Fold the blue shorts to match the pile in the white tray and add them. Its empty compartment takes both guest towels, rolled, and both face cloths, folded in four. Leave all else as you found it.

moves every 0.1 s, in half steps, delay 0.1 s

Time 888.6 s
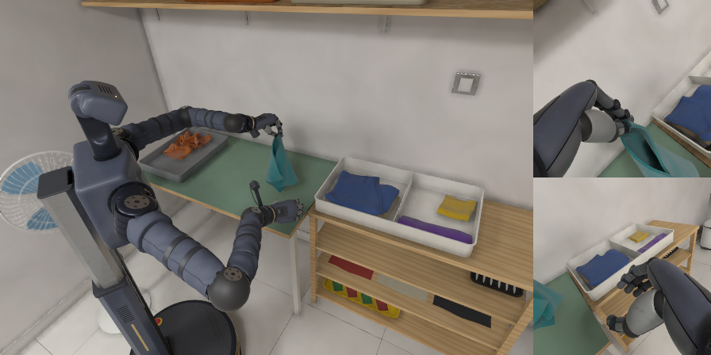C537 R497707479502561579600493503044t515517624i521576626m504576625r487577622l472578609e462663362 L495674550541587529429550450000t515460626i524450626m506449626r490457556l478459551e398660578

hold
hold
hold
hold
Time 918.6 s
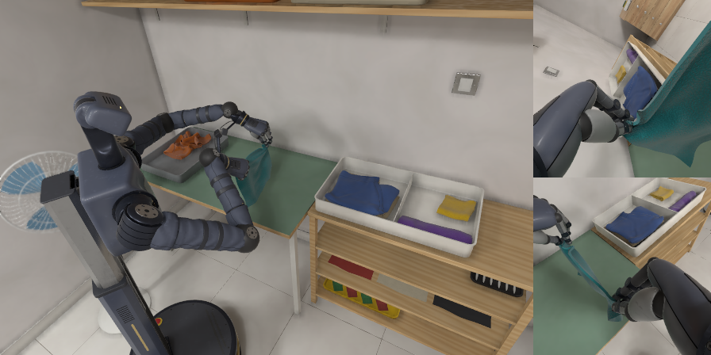C537 R452704532485574566598519501000t515539626i520551626m504548626r487547622l472549610e462708438 L480704578537591520421519558000t515459625i524450626m506450626r490457556l478459551e366676592

R498538499e500540500 L500538500e500540500
R500536500e501538503 L500538500e500538500
R500538500e502540501 L500540500e502540501
R499542497e500542500 L500542500e500542500
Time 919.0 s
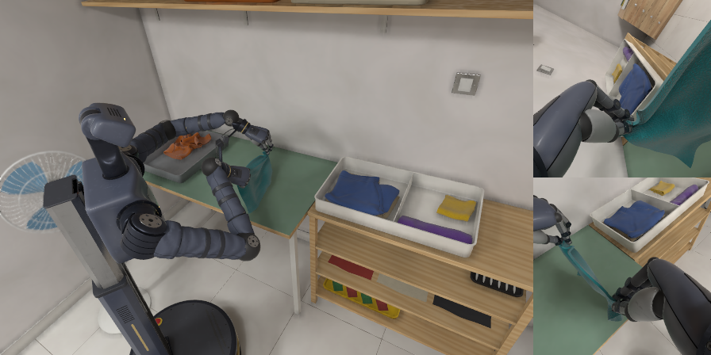C537 R452712532485574566598519501000t515539626i520551626m504548626r487547622l472549610e462714438 L480712578537591520421519558000t515459625i524450626m506450626r490457556l478459551e366683592

R499536497e501540503 L500536500e503540499
R499524497e503530507 L500524500e503532499
Le503518499
R500500500
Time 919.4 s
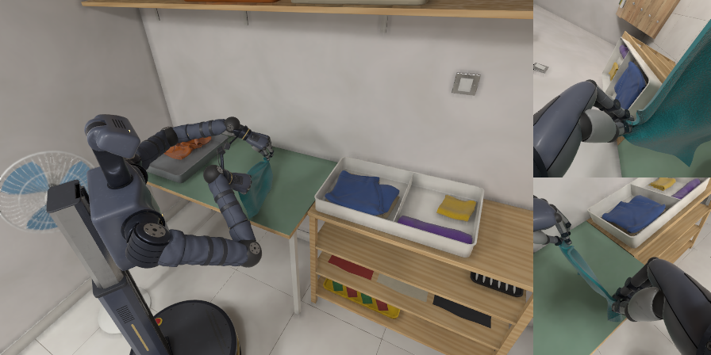C537 R452720532485574566598519501000t515539626i520552626m504548626r487547622l472549610e462723438 L480720578537591520421519558000t515459625i524450626m506450626r490457556l478459551e366692592

hold
hold
hold
hold
